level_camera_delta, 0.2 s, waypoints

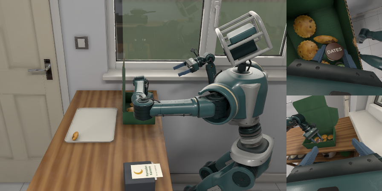R 220 563 1580, -92 38 -13, -14 0 99, 110. L 22 733 1392, 16 94 30, 88 0 -48, 53. Base. Camera 765, 1 42 91, 100 -1 0

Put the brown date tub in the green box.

R500500500 L496510491499500500510
